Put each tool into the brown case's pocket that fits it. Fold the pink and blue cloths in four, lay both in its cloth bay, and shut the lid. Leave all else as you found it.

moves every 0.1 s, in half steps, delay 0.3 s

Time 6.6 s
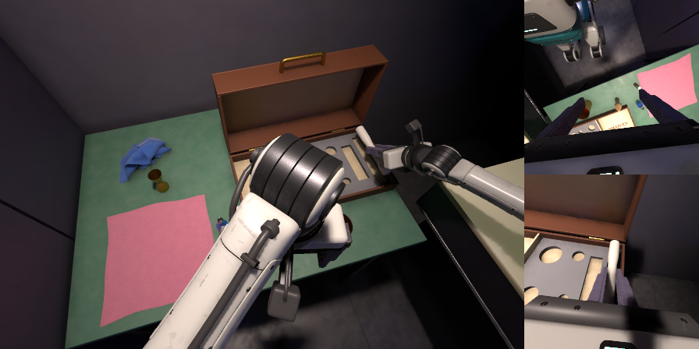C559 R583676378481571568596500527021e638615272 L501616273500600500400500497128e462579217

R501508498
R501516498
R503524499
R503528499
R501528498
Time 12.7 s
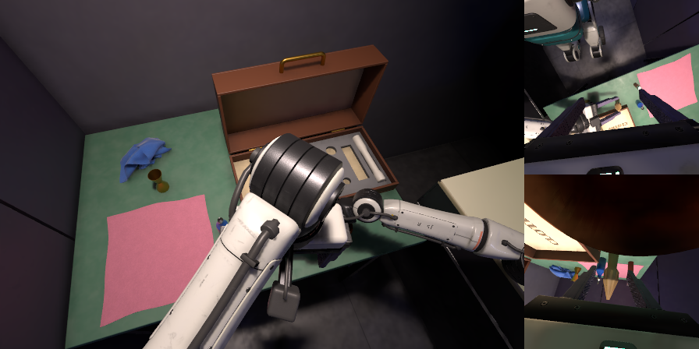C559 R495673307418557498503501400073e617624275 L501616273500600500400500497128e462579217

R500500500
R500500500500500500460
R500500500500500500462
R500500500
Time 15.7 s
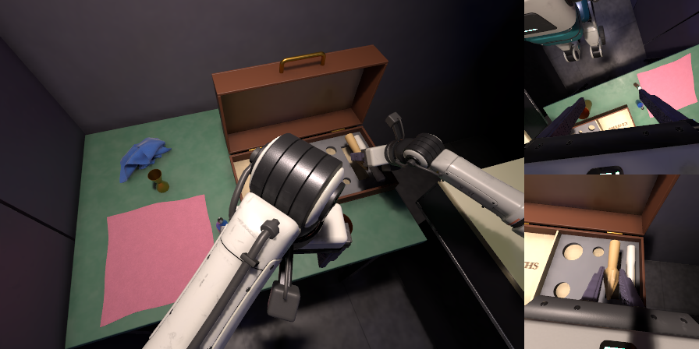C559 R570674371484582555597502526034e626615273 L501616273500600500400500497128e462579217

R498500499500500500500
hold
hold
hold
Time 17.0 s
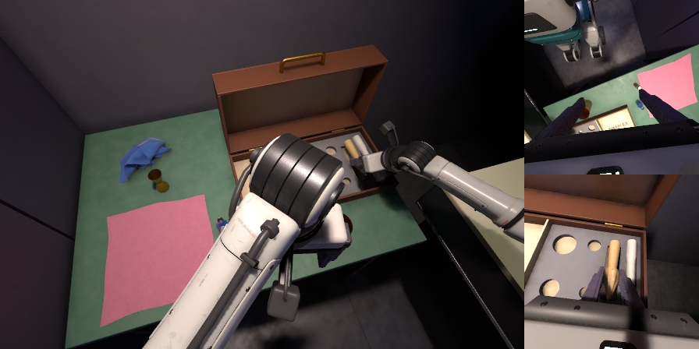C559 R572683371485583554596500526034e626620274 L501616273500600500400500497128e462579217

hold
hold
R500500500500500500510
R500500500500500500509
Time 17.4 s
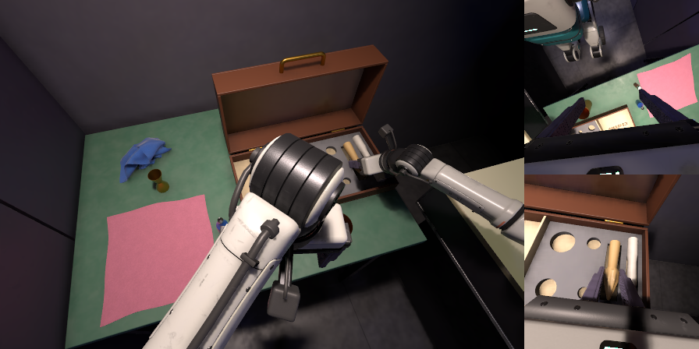C559 R572685371485583554596500526034e626621274 L501616273500600500400500497128e462579217

hold
hold
hold
hold
hold
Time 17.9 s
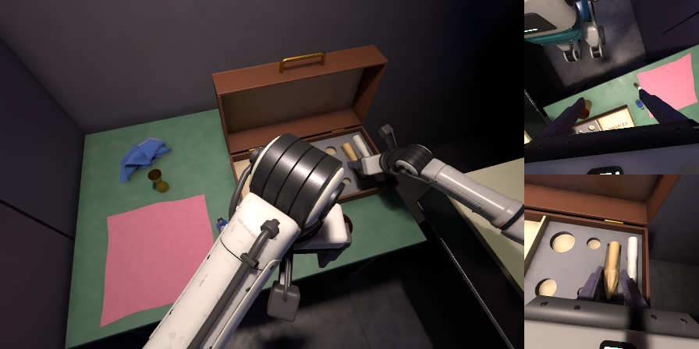C559 R572685371485583554596500526043e626621274 L501616273500600500400500497128e462579217

hold
R500496500
R501488498
R502474496
R502452490
R506430483498500499503
R516418465496500498500
R528420447495500498500
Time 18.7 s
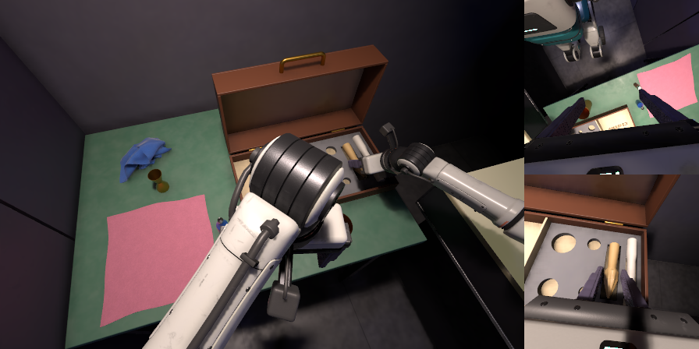C559 R572683371485583554596500526043e626619274 L501616273500600500400500497128e462579217

R541432424492498499500e562434465
R550448409488498497500
R557456398486500496500
R559458395486500496504
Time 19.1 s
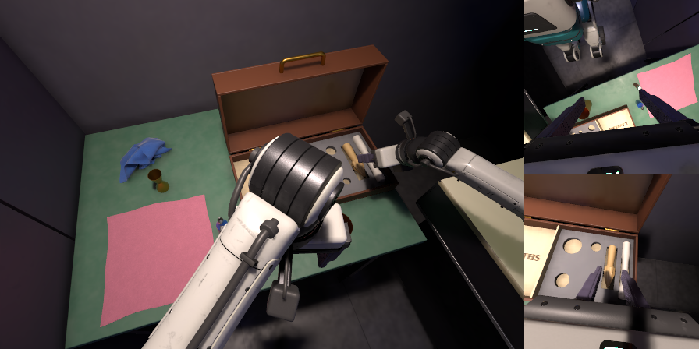C559 R575666364486584553596500526046e633609270 L501616273500600500400500497128e462579217

R560460393486500498500
R559462395486500498500e565470444
R555464404486500496500
R547468416486500496500
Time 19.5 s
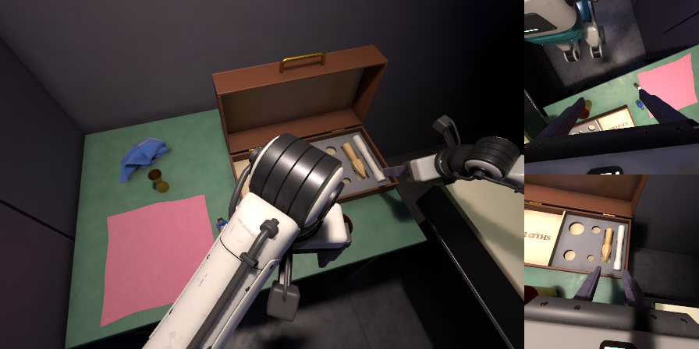C559 R587655343487588547596499527050e649597259 L501616273500600500400500497128e462579217

R533478436490500498500
R523486458493500497500
R511494481
R502498495
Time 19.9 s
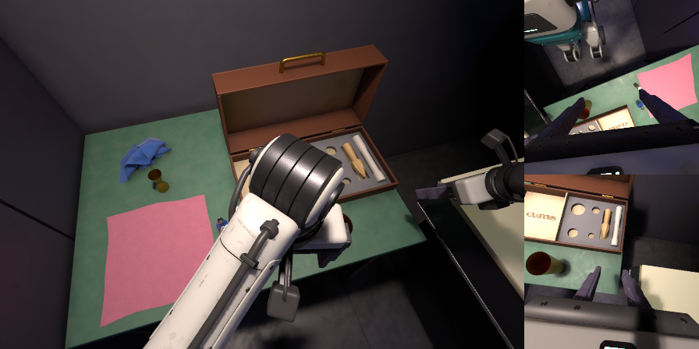C559 R598647322489591539596500527050e663592248 L501616273500600500400500497128e462579217

hold
hold
hold
L498500504502500501500
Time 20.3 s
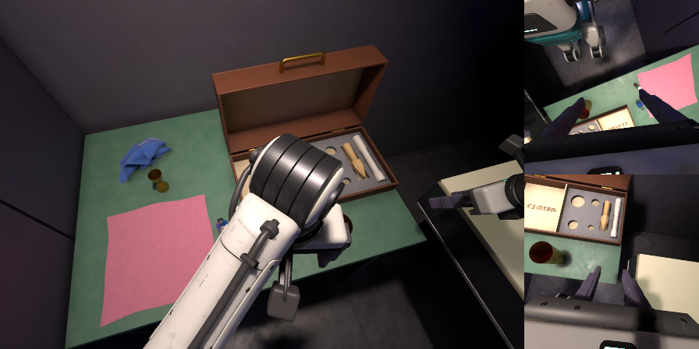C559 R601645316490593536596500527050e666592245 L501616273500600500400500497128e462579217

L492502514506500501500
L481504527512498499500e492500488
L471506540518496499500e489500480
L461504552525498503500e487502476
L447504564531498503500e482504472
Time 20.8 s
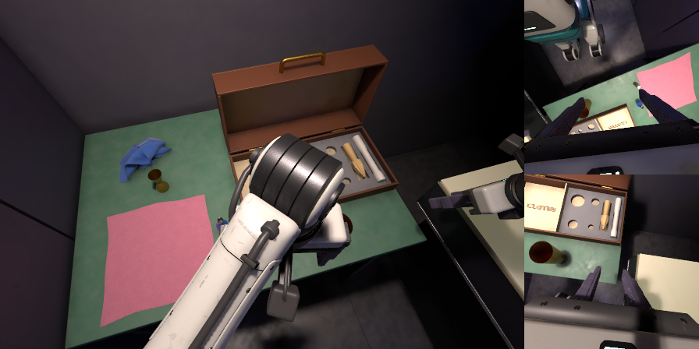C559 R601645316490593536596500527050e666592245 L500616275500600502400500497128e462579216

L431500574537498506500e478508466
L415494580542500510500e478510461
L403488583545504516500e475512458
R500500500 L390482582547506521500e472516455
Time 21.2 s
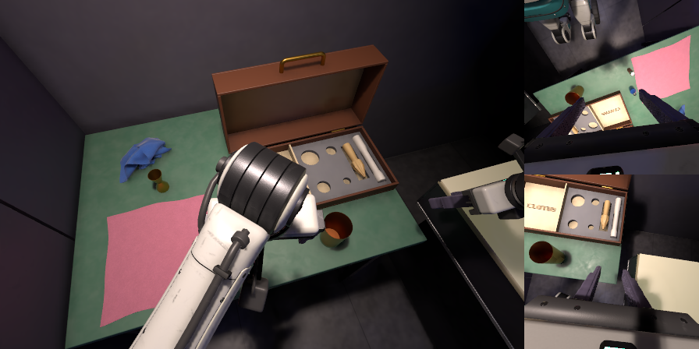C559 R601645317490593536596500527050e666592245 L491617286499598519400500495128e459580212

L381478578548510524500e471520452
L376474569548512530500e470526451
L378470561547516537500e470530451
L386470552545518540500e469532453
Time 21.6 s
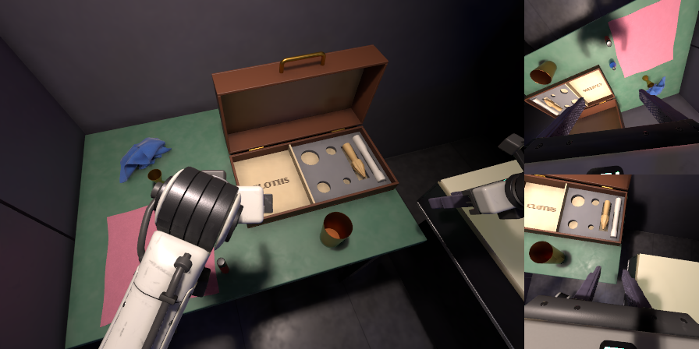C559 R601645317490593536596500527050e666592245 L471615303490586549401491496128e454582203

L400472542543522546500e470536455
L419476533539526549500e471538458
L442484526535528549500e473540462
L465492519533530548500e475542467
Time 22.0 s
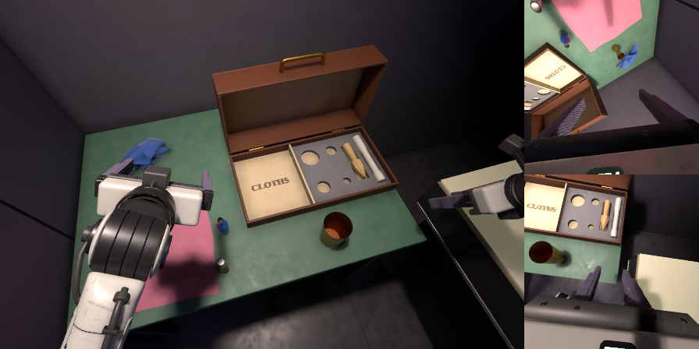C559 R601645317490593536596500527050e666592245 L445610317479561577406467500128e447589194

L488502512530532549500e476544470
L502514505527530547500e478544477
L511530500520528544500e478544481
L521544498514526542500e480546486
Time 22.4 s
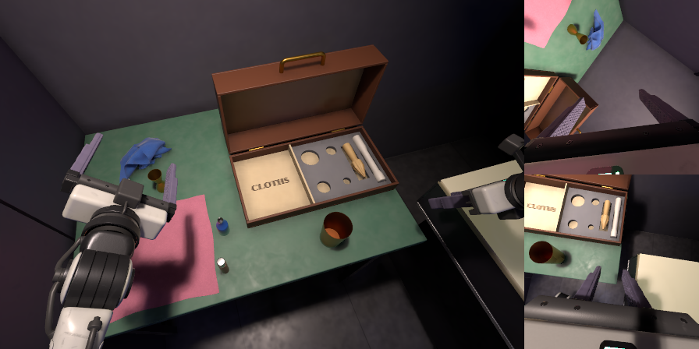C559 R601645317490593536596500527050e666592245 L432606323481530594424435506128e441598186

L530548496511526538500e483542490
L542548495511526534500
L546544495511524529500
L547542493507522523500e492524499
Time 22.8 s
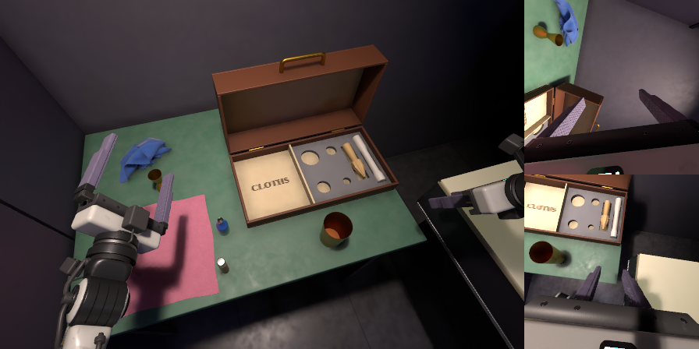C559 R601645317490593536596500527050e666592245 L434612323496510599452412507128e436607181

L544534491504520520500
L538528493504516515500
L527520495504512511500
L514512498
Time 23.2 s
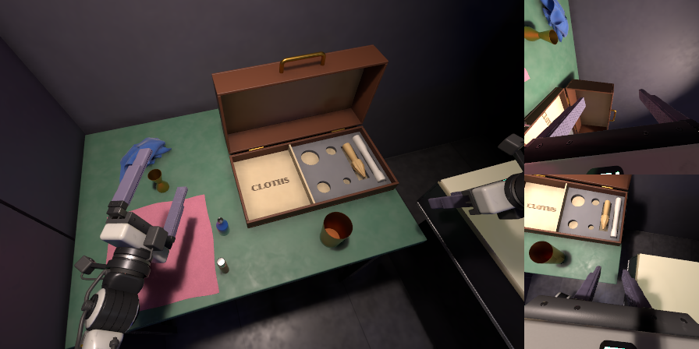C559 R601645317490593536596500527050e666592245 L443622322513504599475403507128e433615180

L505504498501502503500
hold
hold
hold
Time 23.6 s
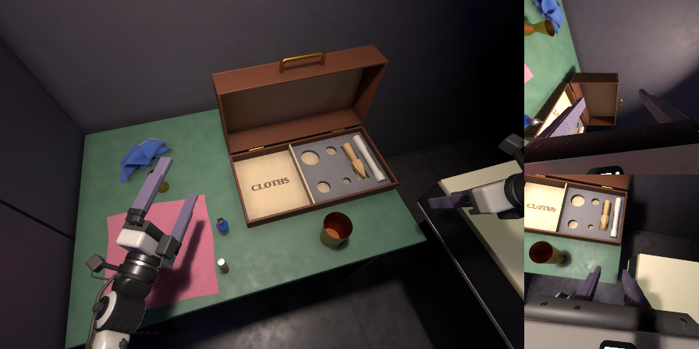C559 R601645317490593536596500527050e666592245 L449627321521503598484402506128e433618180

hold
L495494502505502504500
L485486504511504509500
L475482506519504517500
L469480506527506528500e486542511
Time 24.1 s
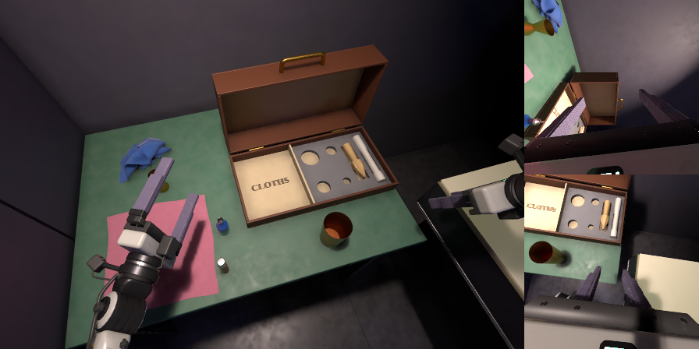C559 R601645317490593536596500527050e666592245 L450626321522502598485401505128e433618180

L467482505532510536500e485550519
L471492506535512544500e485556528
L481506507536514551500e487554538
L494526508536516560500e488554545
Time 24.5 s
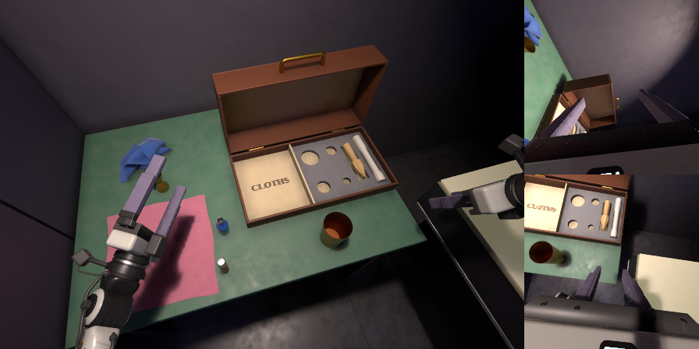C559 R601645316490593536596500527050e666592245 L444622322527490596501401489128e431623182

L509548509536520567500e490552555
L527568508534526570500
L541590506529530572500
Re500500500 L550602501526534573500e506528575
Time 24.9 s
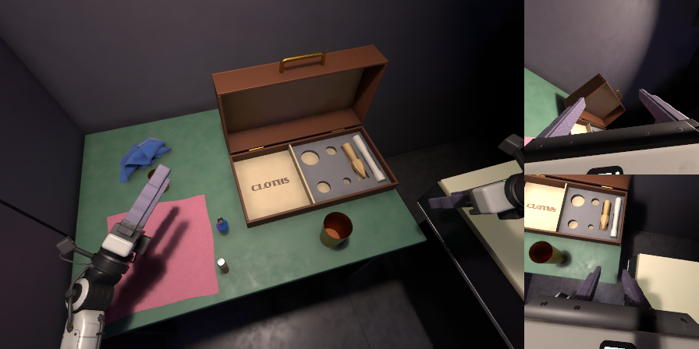C559 R601645316490593536596500527050e666592245 L441626323544480587538416462128e428634189

L551608494522540573500e509514581
L549612485520548577500e515504588
L536608479512546569500e517498578
L520588472508542561500e517488565
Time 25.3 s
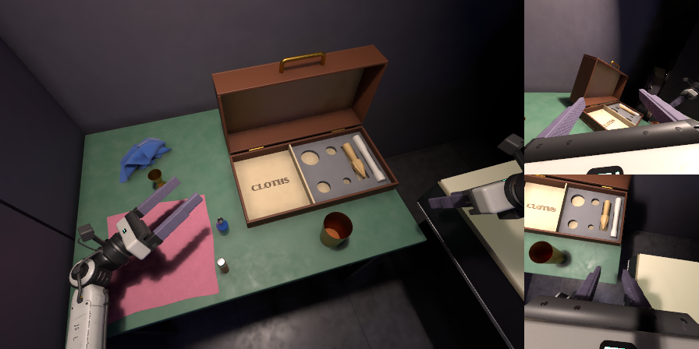C559 R601645317490593536596500527050e666592245 L449644324570493571561454436128e428643204

L507570466503540552500e517482558
L497554468500536544500e518480552
L491540472500530535500e520484544
L489524475497522525500e515486531
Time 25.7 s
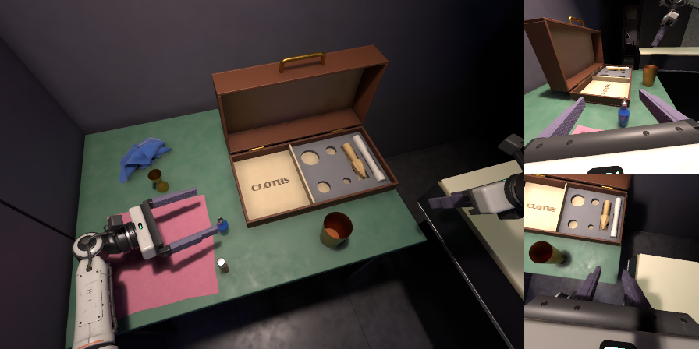C559 R601645316490593536596500527050e666592245 L456666319585528544548491413128e432643220

L490514482497514516500e511486520
L495506491499508508500e507494510
Le501498503
hold
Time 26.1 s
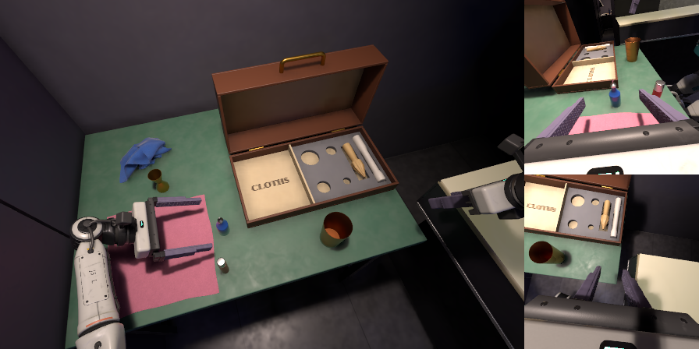C559 R601645317490593536596500527050e666592245 L454674313584548527531500405128e435639229

hold
L513510501500500500463
L526522505500500500460
L542536508500500500460
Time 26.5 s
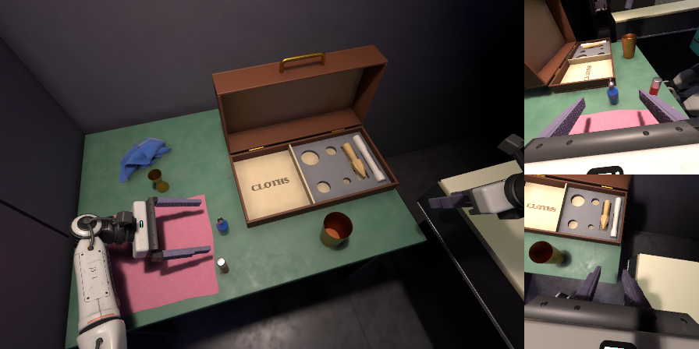C559 R601645317490593536596500527050e666592245 L454674312583550525529500404128e436639231

L552544511500500500460
L550540510500500500475
L540530509
L527518508
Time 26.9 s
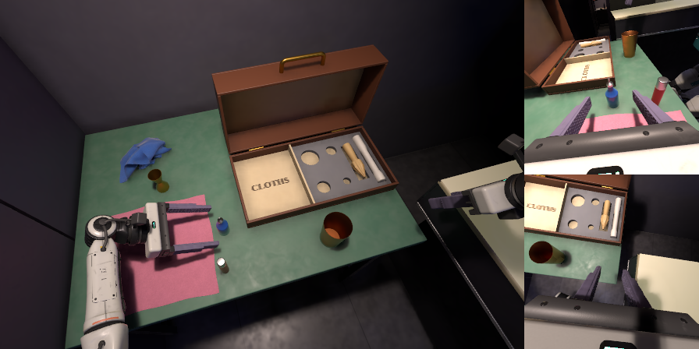C559 R601645317490593536596500527050e666592245 L461680314583550525529500404087e435640229

L515510505
L507502503
L502500501
hold
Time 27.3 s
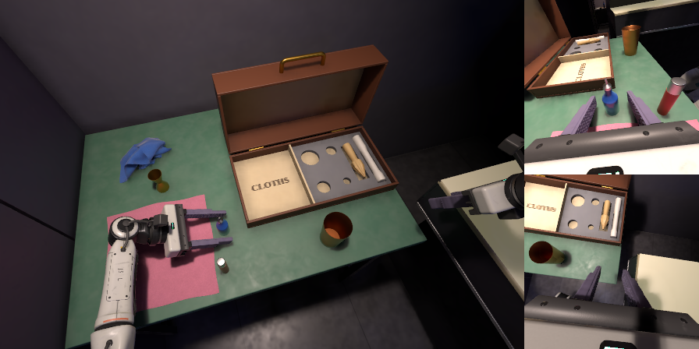C559 R601645317490593536596500527050e666592245 L469686315583550525529500404073e435642228

L500500500500500500460
L500500500500500500460
L500500500500500500460
hold
L500500500500500500460
L500500500500500500460
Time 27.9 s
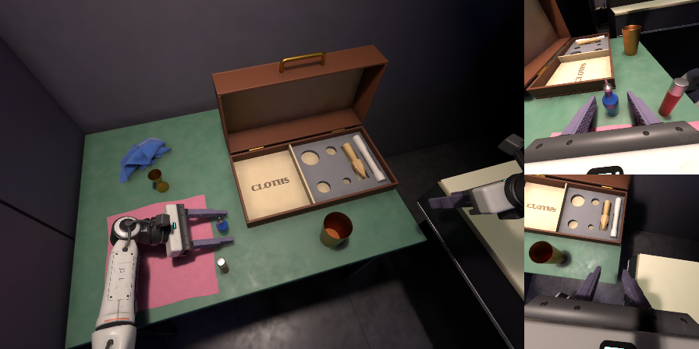C559 R601645317490593536596500527050e666592245 L469686316583550525529500404073e435642228

L500500500500500500490
L500500500500500500490
L500500500500500500490
hold
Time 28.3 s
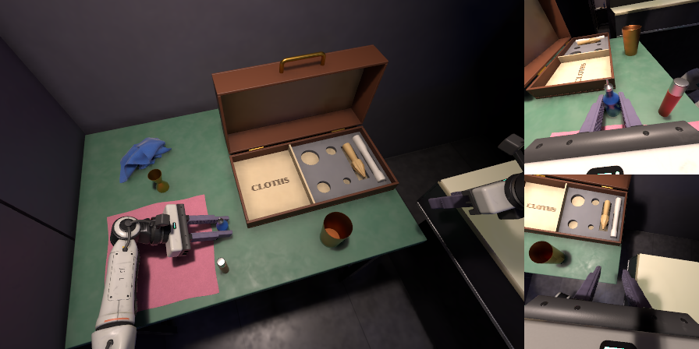C559 R601645317490593536596500527050e666592245 L469686316583550525529500404033e435642228

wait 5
L500492500
L502480501500498500500
L511462505500494500500
L523450513500486500500
L544442524500474500500
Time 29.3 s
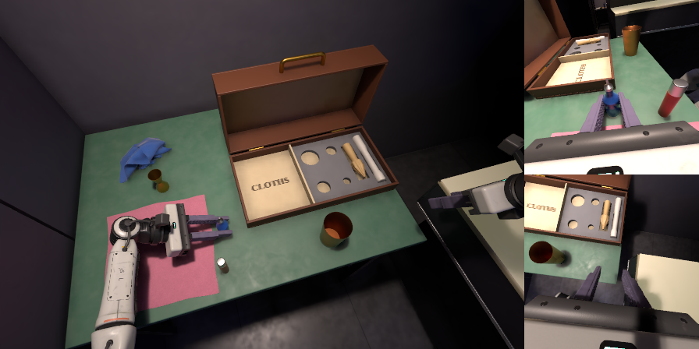C559 R601645317490593536596500527050e666592245 L469685316583550525529500404032e435642228

L562436533500462500500
L577432539500454500500e487480452
L586432543502450501500e493476468
L589438547502454501500e501476498
